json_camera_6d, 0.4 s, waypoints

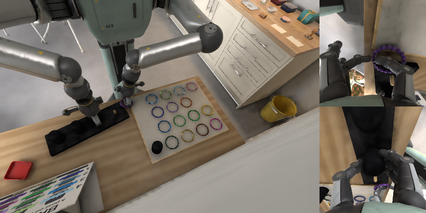R -302 51 689, -11 49 86, -53 -76 37, 46, tips 0 -30 145, 23 23 146, 0 33 147, -23 25 146. L -200 -39 812, -34 47 81, 42 85 -32, 7, tips 0 14 127, 23 -77 145, 0 -11 130, -23 -77 145. Base. Camera 713, 9 -50 -86
{"right": {"position": [-0.302, 0.051, 0.689], "rotation": [-0.840, 0.418, -0.344, -0.531, -0.762, 0.370], "gripper": 0.046, "thumb": [0.000, -0.030, 0.145], "index": [0.023, 0.023, 0.146], "middle": [0.000, 0.033, 0.147], "ring": [-0.023, 0.025, 0.146]}, "left": {"position": [-0.200, -0.039, 0.812], "rotation": [0.842, -0.229, 0.489, 0.418, 0.850, -0.320], "gripper": 0.007, "thumb": [0.000, 0.014, 0.127], "index": [0.023, -0.077, 0.145], "middle": [0.000, -0.011, 0.130], "ring": [-0.023, -0.077, 0.145]}, "base": [0.000, 0.000, 0.000]}

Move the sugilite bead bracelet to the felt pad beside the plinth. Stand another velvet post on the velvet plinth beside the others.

{"right": {"position": [-0.303, 0.053, 0.694], "rotation": [-0.841, 0.418, -0.343, -0.531, -0.762, 0.371], "gripper": 0.047, "thumb": [0.000, -0.031, 0.144], "index": [0.023, 0.025, 0.146], "middle": [0.000, 0.034, 0.147], "ring": [-0.023, 0.026, 0.146]}, "left": {"position": [-0.200, -0.040, 0.812], "rotation": [0.842, -0.229, 0.488, 0.417, 0.850, -0.321], "gripper": 0.017, "thumb": [0.000, 0.018, 0.129], "index": [0.023, -0.100, 0.132], "middle": [0.000, -0.017, 0.130], "ring": [-0.023, -0.100, 0.132]}, "base": [0.000, 0.000, 0.000]}
